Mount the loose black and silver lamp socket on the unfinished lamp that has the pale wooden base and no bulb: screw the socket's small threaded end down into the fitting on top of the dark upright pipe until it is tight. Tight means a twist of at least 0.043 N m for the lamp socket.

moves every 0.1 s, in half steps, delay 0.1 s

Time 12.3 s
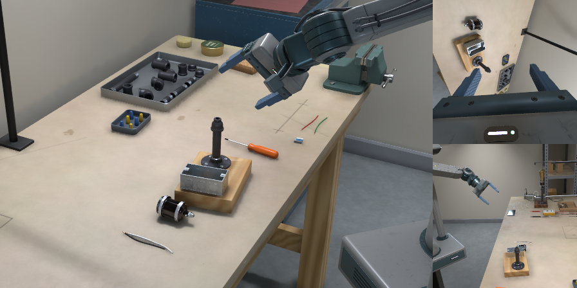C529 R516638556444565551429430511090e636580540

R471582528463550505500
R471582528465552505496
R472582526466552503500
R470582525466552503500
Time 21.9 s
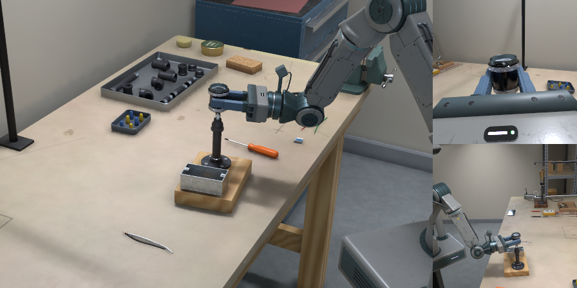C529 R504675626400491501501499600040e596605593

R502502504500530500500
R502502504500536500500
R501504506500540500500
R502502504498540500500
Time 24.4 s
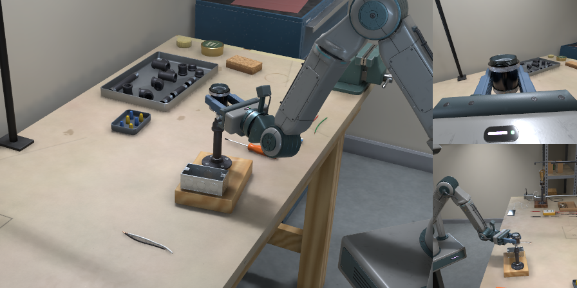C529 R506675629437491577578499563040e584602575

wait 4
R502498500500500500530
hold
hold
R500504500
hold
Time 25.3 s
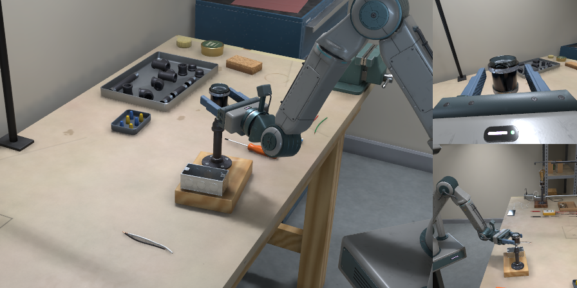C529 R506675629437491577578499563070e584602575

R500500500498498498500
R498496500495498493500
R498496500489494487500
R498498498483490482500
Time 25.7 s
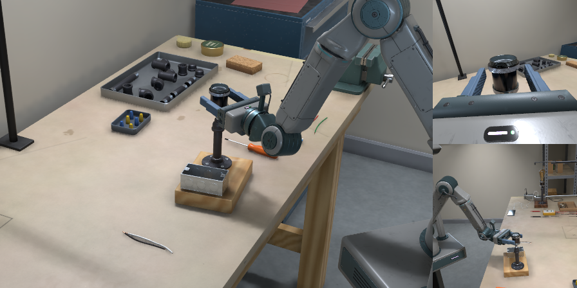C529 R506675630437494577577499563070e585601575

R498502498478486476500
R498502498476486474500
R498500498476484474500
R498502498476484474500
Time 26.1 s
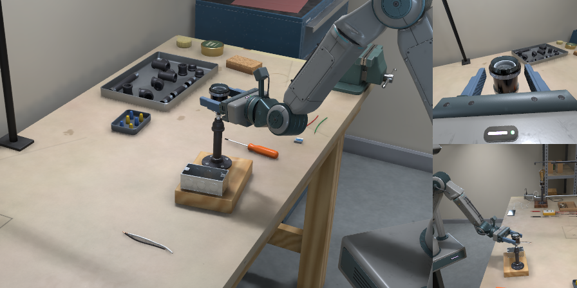C529 R505675629431514571571496570070e594594571

R500502498476484472500
R500502496476484472500
R500502496476484474500
R500502496476486474500
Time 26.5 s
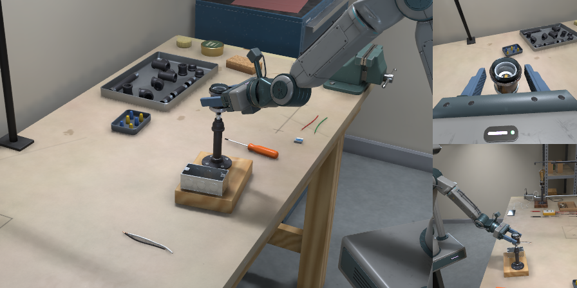C529 R505675629429539558562496578070e603589568

R500502496478486472500
R501502494478484472500
R500502496476486472500
R502502496476488472500
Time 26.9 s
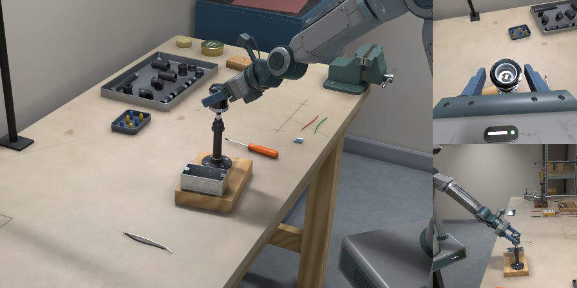C529 R505676628433561543552497585070e606588566

R501502492479488470500
R502502496483492468500
R504502498483494466500
R506502497483494464500
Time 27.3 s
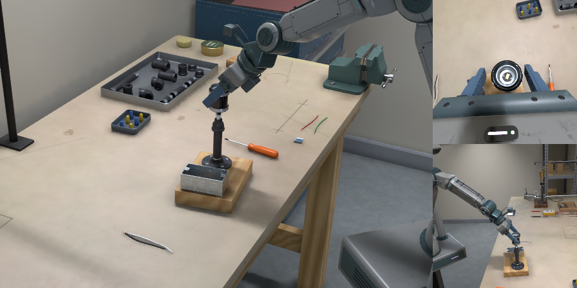C529 R506676628446580528546500589070e601589564

R506502497485494465500
R504502496485494465500
R504500496483494464500
R504500496483494466497
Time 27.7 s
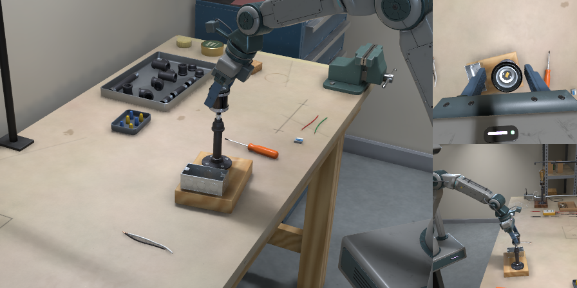C529 R507676627468593516542498591070e592594566

R506500497485494467500
R506498497485494469500
R506498497488496475500
R504500498492498481500
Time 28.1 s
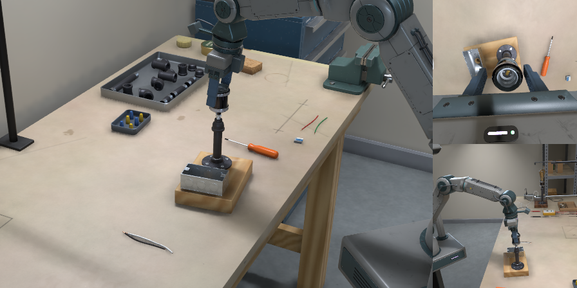C529 R508676626491599504538499593067e583602571

R504500498495498490500
hold
hold
R500498498500500500500
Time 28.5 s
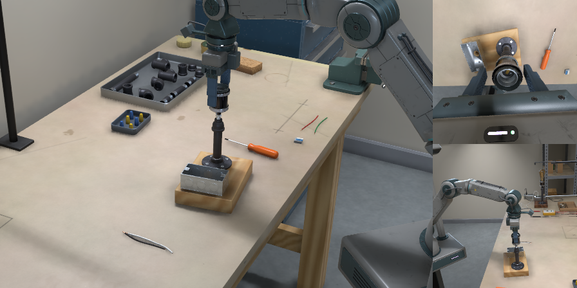C529 R508676626500600500537500593067e579606574

hold
R500500500500500500495
R502504504
R503508506500500500485
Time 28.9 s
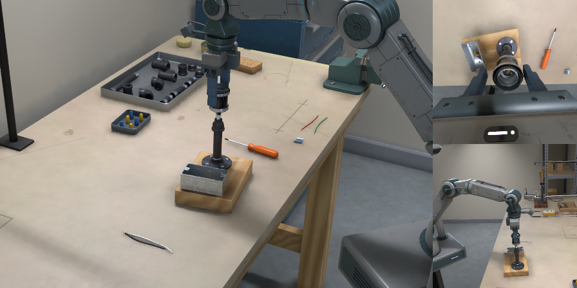C529 R508676626500600500537500593062e579606574

R501508506
hold
R500506502500528498500
R502506502498570498497
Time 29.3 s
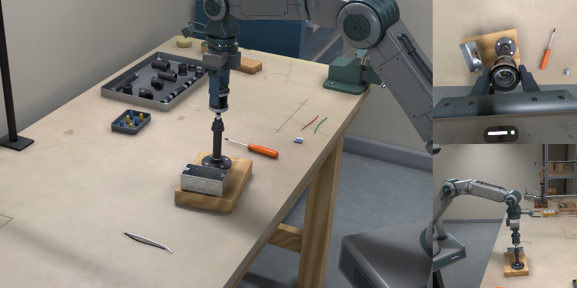C529 R509677627500600500537500593050e579606574

R500506500498598500500
R500506500500606500500
R500506500500608498500
R500506500498610498500
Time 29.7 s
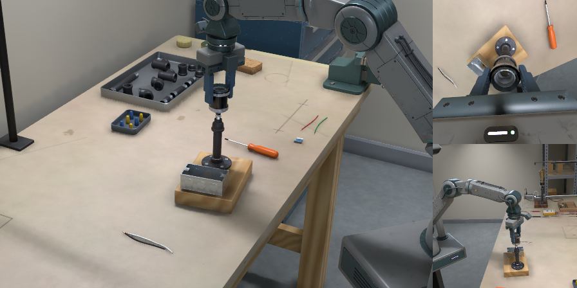C529 R509677627500600500583500556050e577606572

R500506502498610500500
R500506500498608500500e482508478
R500506500498608498500
R500506502498610498500
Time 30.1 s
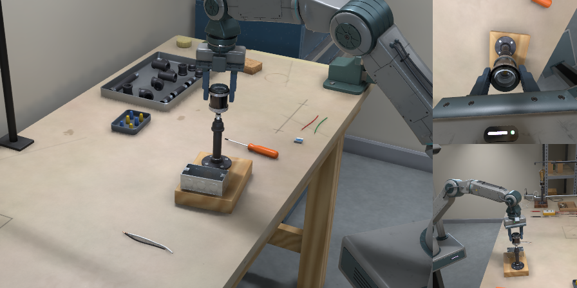C529 R509677627500600500598500481050e574607568

R500506502500610500500
R500506502500610500500
R500506502498608498500
R500506502498608498500
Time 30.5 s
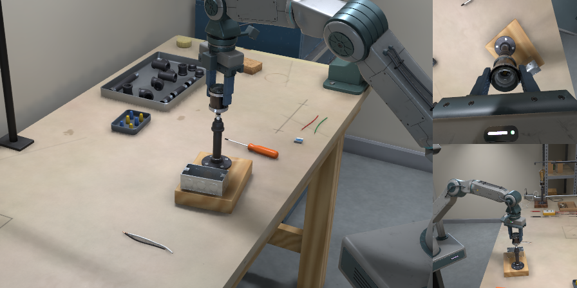C529 R509677627499600500556501417050e571609565

R500506502500610498500
R498506502500610500500
R498506502498610500500
R500504502498608500500e477518482
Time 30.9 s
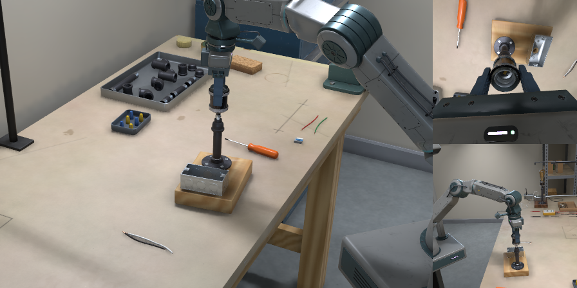C529 R509677627500600500482500402050e568611561

R500504502500582498500
R500504502500540498500
hold
hold
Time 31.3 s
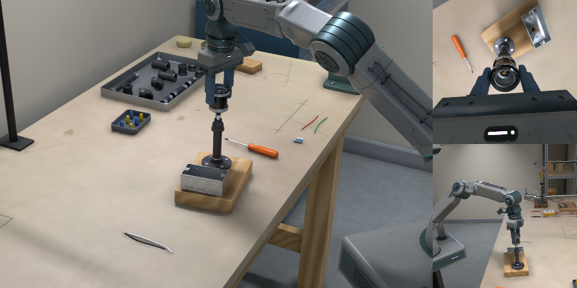C529 R509677627500600500432500426050e565613559

R500500500
hold
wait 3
R500500502500500500510
hold
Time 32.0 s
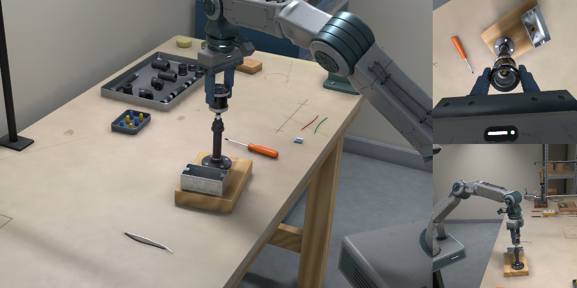C529 R509677627500600500432500427050e565613559

hold
hold
R500500500500480500500
R500502500500438502500
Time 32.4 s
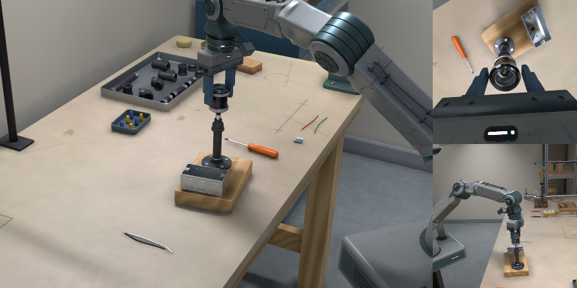C529 R509677627500600500432500427060e565614559

R500504500502404502500
R502502500502390502500
R502500500502388500500
R500500500500386500500
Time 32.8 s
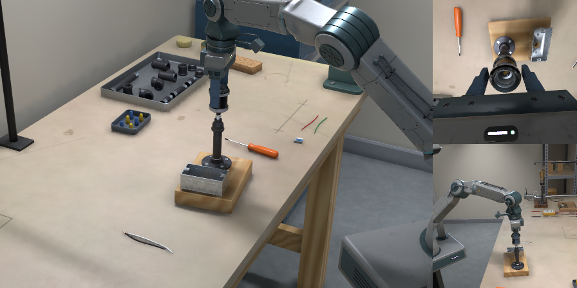C529 R509677627500600500485500401060e568611561

R500498500500386500500
R500498500500388502500
R502500500502388502500
R502500500502388502500e511494511
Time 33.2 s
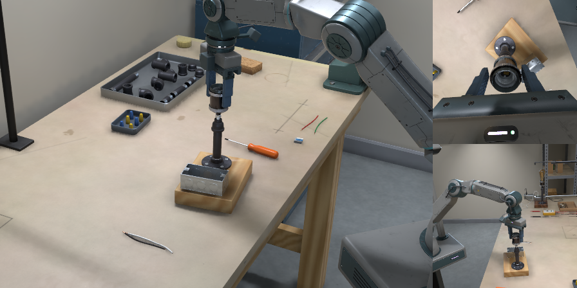C529 R509677627500600500562500421060e571609565

R500500500500388500500
R500500500500388500500
R500500502502388500500
R502500500502388502500
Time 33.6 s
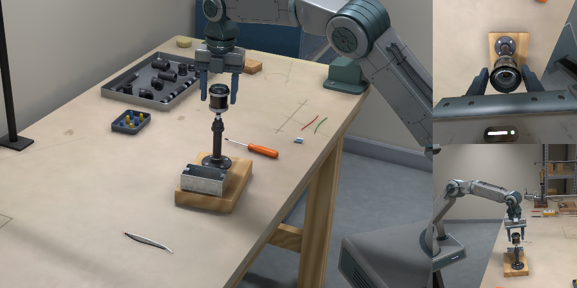C529 R508678627500600500600500491060e574608568

R500500498500388502500
R502500500500388500500
R502500500500388500500
R500498500500388500500
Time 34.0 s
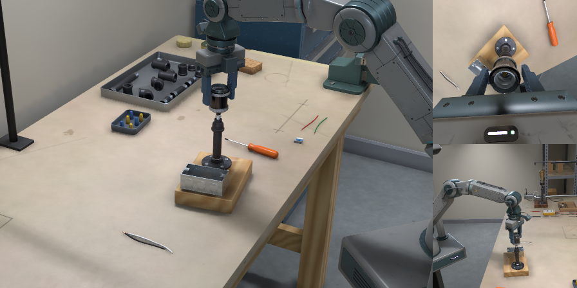C529 R509678627500600500575500567060e577607572

R500498500502388500500
R500500500502388502500
R502500500500386502500
R502500500500386500500e509498513
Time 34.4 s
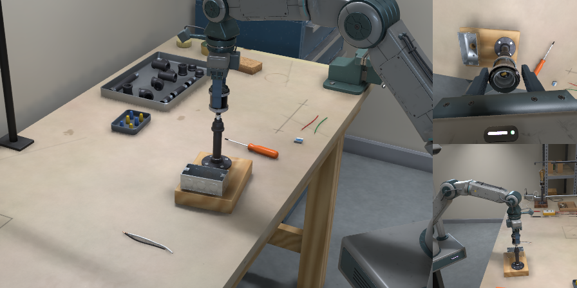C529 R509677627500600500492500600060e581606577

R500500500500388500500
R498500498500388500500
R500500500500388502500
R502500500500388502500
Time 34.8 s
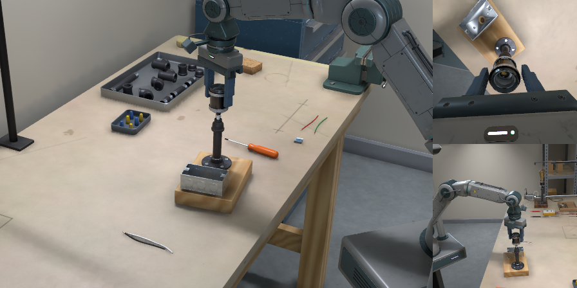C529 R509677627501600500429500570060e582606580

R502500500502388502500
R500500500502388500500
R500500500500388500500
R500500500500388500500
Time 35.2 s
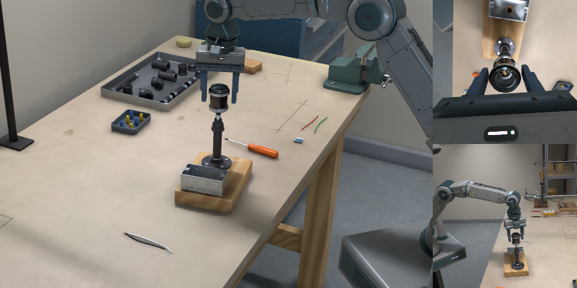C529 R509677627500600501400500496060e585606584

R500500500500408502500
R500500500500450500500
hold
hold
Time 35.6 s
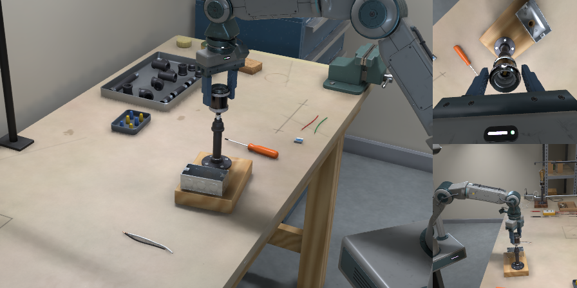C529 R509677627500600500421500438060e587607587

R502498500500502500488
R502498500
R500500500500506502500
R500500500500542500500
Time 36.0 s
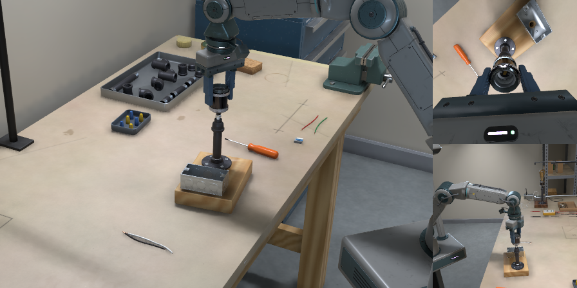C529 R509678627500600500421501438050e587607587

R502500500500584500500e488496479
R500500500500606500500
R500500500500610500500
R500500500498612500500
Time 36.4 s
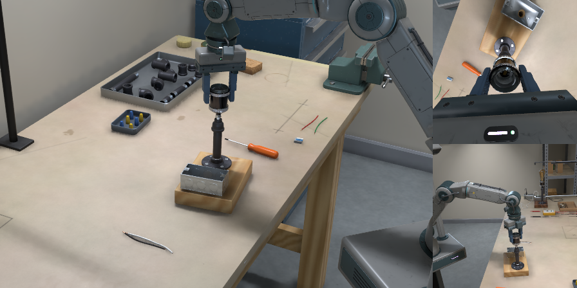C529 R509678627500600501401500483050e585607584

R500500500498612500500
R500498500500612498500
R500498500500612498500
R500498500500614500500
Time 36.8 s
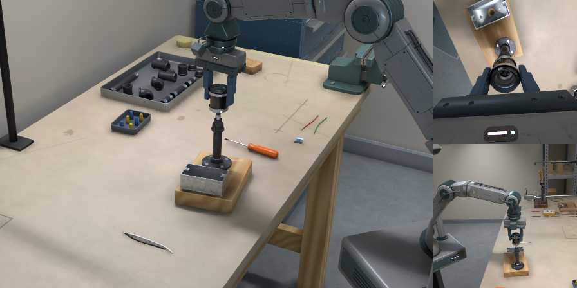C529 R509678627500600500420500560050e583606580

R500500500500614500500
R500500500498612498500
R500500500498612498500
R500500500500612500500e484500478
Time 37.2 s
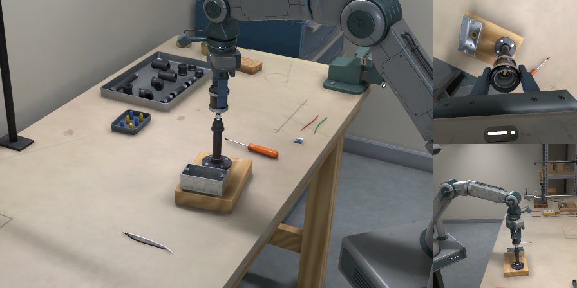C529 R509678627500600500490500599050e580606577

R500500502500612500500
R498500502498612500500
R500500502498612500500
R500500502500612498500
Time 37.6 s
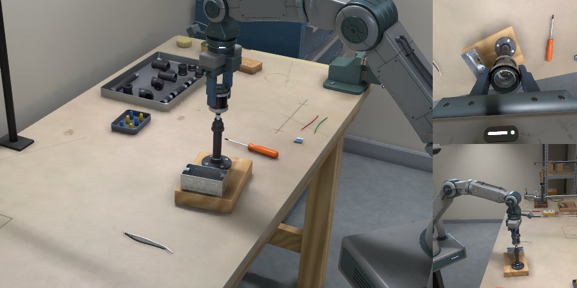C529 R509678627500600500565500576050e577606573

R500500502500612498500
R500500502498612500500
R500500500498612500500
R500500500498614500500e482508478
